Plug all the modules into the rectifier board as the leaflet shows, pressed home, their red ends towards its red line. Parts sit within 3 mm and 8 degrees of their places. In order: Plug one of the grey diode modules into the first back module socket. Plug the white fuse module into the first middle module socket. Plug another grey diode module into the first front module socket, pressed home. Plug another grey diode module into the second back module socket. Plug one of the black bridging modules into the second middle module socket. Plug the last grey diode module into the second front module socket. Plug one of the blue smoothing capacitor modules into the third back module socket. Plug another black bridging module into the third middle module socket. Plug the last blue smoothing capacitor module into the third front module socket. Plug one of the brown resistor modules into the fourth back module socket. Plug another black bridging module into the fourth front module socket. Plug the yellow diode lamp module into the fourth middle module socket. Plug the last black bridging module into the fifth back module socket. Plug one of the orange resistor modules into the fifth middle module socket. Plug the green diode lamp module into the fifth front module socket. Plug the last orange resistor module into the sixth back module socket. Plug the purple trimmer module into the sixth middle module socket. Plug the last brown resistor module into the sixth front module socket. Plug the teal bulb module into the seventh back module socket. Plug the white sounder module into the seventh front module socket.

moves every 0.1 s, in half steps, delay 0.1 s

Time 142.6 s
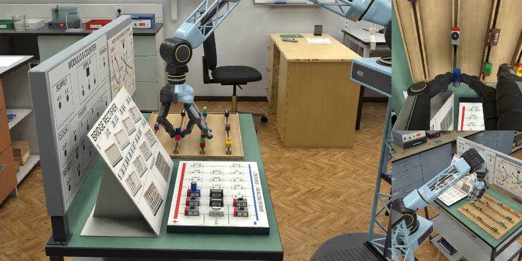C519 R483624611500600500600500491010t500482674i530603674m500516676r470609670e564491662

R542472414502534500500
R542488416500538498500
R539494422498538498500
R538498428498538498500
R537498430500540500500
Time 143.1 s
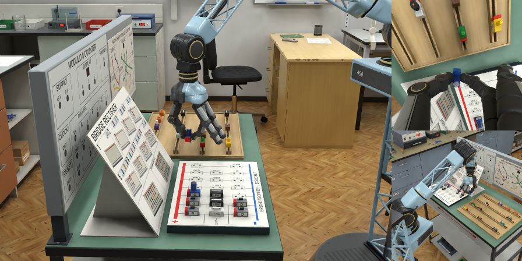C519 R493621590500600500591500459010t500482674i530602674m500516676r470609670e566482647

R535500429500538500500
R533498433500538498500
R534500435498538498500
R534500437500538500500
R534498435500538500500
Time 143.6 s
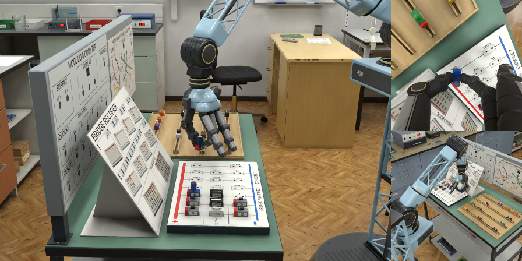C519 R503621573501600499571499430010t500482674i530602674m500516676r470609670e568478632

R532498435500538500500
R532500435498538500500
R532500437498538500500
R535498433500538500500
R535500433500538500500
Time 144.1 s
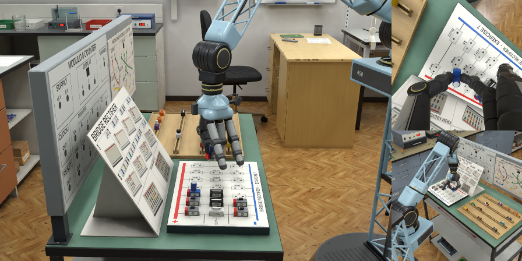C519 R511621555500600498542498409010t500482674i530602674m500516676r470609670e572475617

R535500429500538500500
R538502428498538500500
R539504420498538500500
R542508416500538500500
R544518414500534500500
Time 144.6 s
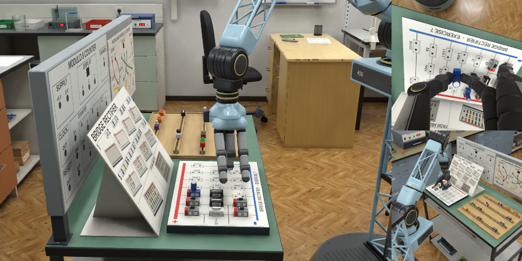C519 R521622535500600498508498400010t500482674i530602674m500516676r470609670e577474600

R543528420500526500500
R528536448500514500500
R511534475
R503522496
hold
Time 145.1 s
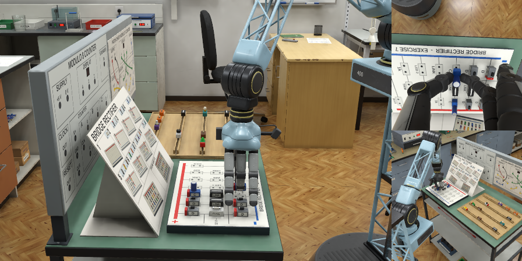C519 R527629523500600498495498400010t500482674i530602674m500516676r470609670e578479588

hold
hold
R498504502498500500500
R500506502
R500512502498500502500
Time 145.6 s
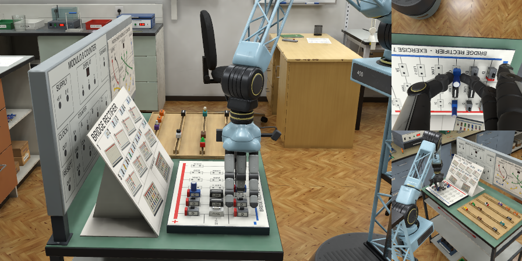C519 R527630524500600497496497400010t500482674i530602674m500516676r470609670e578479589

R500516500
R500524500
R500530498
R500536498
R500538500
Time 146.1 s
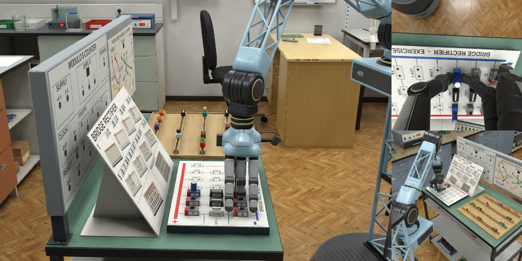C519 R527634524499600496496496400010t500483674i530602674m500516676r470609670e577481587

R500532498
R500530498
R500516498
R500502498
R500498500
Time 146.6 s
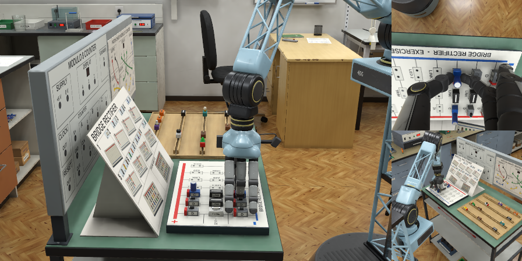C519 R527634524499600496496496400010t500483674i530602674m500516676r470609670e577481588

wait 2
Rt500518493i500503498m500472487
R500498498t500500499i500501500m500499500
Rt500499500m500500501
R500494498m500500499
R500480498t500501499m500500499
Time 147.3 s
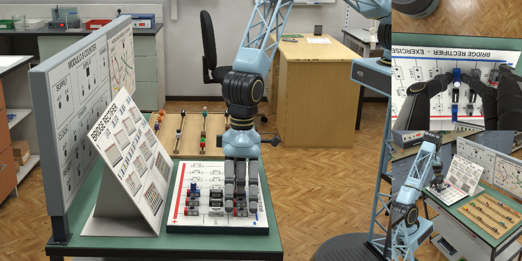C519 R527634523499600496496496400015t500480674i530602674m500518677r470609670e577481588

R500458500t500500499m500501499r500501499
R499430508t500495500i500505497m500506500r500504497e515460529
R496412520t500488501i500513491m500511501r500509493
R489422551t500485501i500511493m500513501r500511492
R483446580t500485501i500513490m500514501r500511491
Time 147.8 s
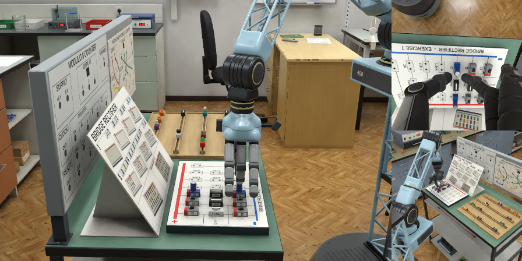C519 R527618526499600496496496400028t500473675i530610669m500525677r470614666e581470596

R477472604t500487501m500512501
R475490613t500492501i500507494r500505496
R477500614502500498500i500506495m500505500
R477502614
R477500614502502498500m500501500r500501499
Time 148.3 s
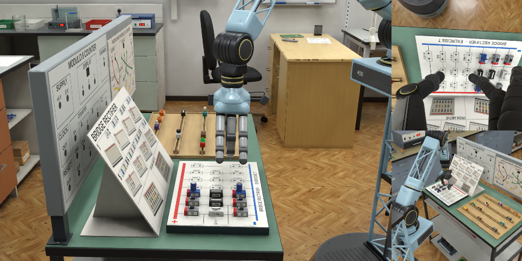C519 R521613553499600497496497400056t500459676i530623659m500539678r470624657e582463613

R477498616
R475500615502500498500
R475502613
R475500613
R477498614502500500500
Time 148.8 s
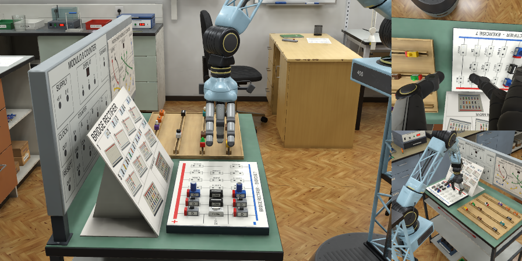C519 R515613583500600498496498400057t500459676i530624657m500539678r470625657e581461631

R477498614
R475500613
R475500615502500500500
R477500616
R477502614
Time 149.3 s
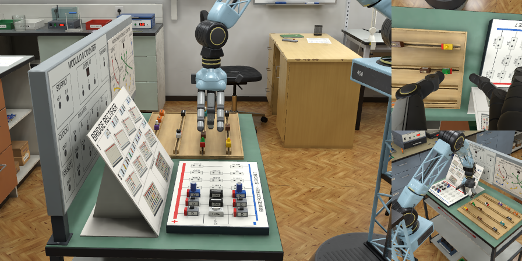C519 R508613614500600499496499400057t500459676i530624657m500539678r470625657e582461647

R478510608502502500500
R482538588
R487564561502500498500
R492568531
R498552510
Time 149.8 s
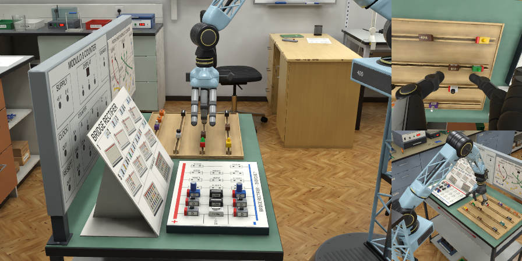C519 R503622636501600500496500400057t500459676i530624657m500539678r470625657e577469657

R502526500
R502508498
hold
hold
R498516498t500502500m500499500
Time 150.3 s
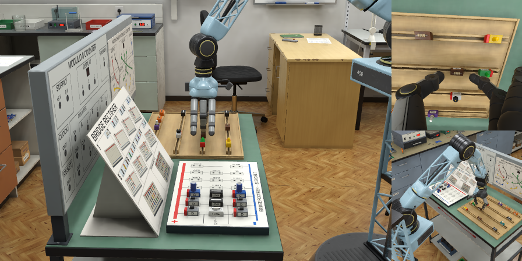C519 R504627637500600500496500400057t500459676i530624657m500539678r470625657e576471656

R496530497500498502500t500505500m500495500
R498536500
R500528500t500505500m500495500
Rt500501500m500499500
R500506498t500510498i500499501m500486497r500497503
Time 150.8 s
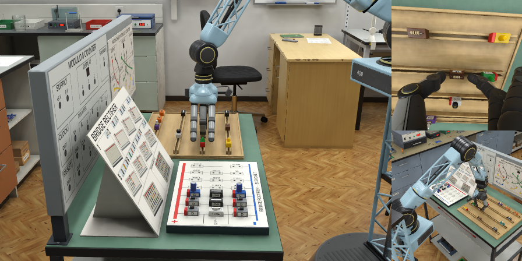C519 R503634636500600500497500400048t500464676i530624657m500534678r470625657e572475656

Rt500502500i500500499m500499500r500499500
R500500500t500505499m500495499
Rt500500501m500502502r500501499
Rt500504500m500497501
Rm500497501
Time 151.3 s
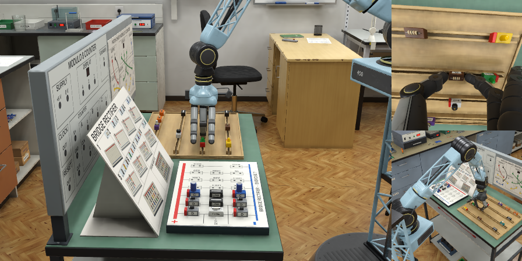C519 R503634636499600500497500400038t500468676i530620661m500529678r470621661e572475656

Rt500505500m500495500
Rt500499500m500499500
Rt500513496i500503497m500478492r500500499
Rt500527489i500500499m500459480r500497503
Rt500537482i500496503m500448468r500493506
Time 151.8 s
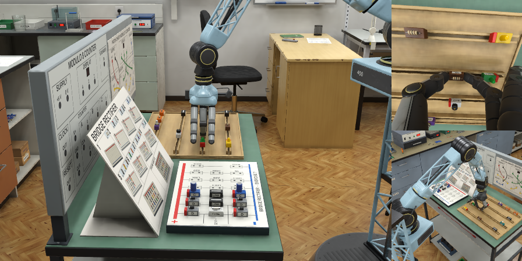C519 R503634636499600500497500400030t500471675i530617663m500524677r470620661e572475656

Ri500495504m500450470r500492506
Rt500535483i500496503r500492506
Rt500534484i500497502r500493505
Rt500534484m500448469r500493504
hold
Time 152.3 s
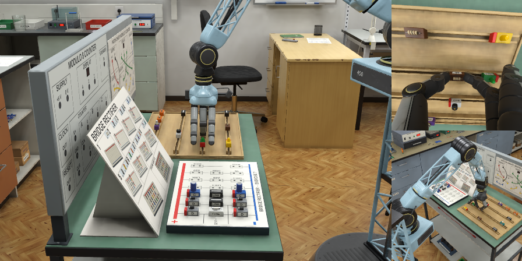C519 R503634636499600500497500400028t500473674i530607671m500525677r470609669e572475656

R500496500t500535484i500501499r500495503
R500482500r500493504
R501464494
R499448469500494500500
R497444440500486498500
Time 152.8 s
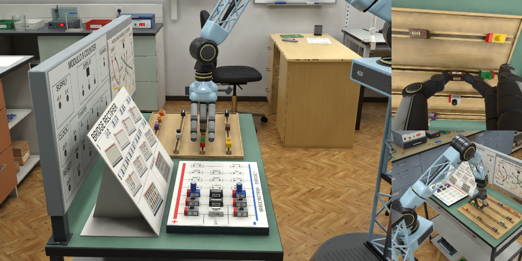C519 R503628634499600500498500400028t500473674i530603673m500525677r470600674e575471655

R493456417500476498500r500498501
R492474409500466500500
R494486411500462500500
R495492416500462500500
R494496422498462500500
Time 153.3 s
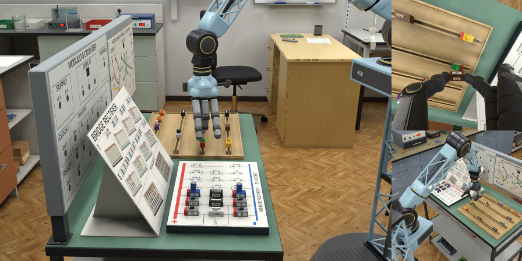C519 R501621612500600500527500404028t500473674i530603673m500525677r470599675e575470647

R494500424498462500500
R495502428498462500500
R495500428500462500500
R496500430500462500500
R496500430498462500500
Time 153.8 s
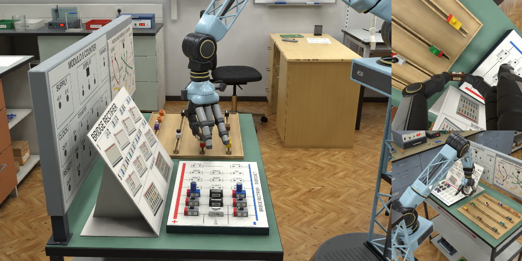C519 R500621593500600500558500419028t500473674i530603673m500525677r470599675e571474641

R496502432498462500500e482524487
R494500432500462500500e483524483
R496500430500462500500
R494500430498462500500
R494500430498462500500
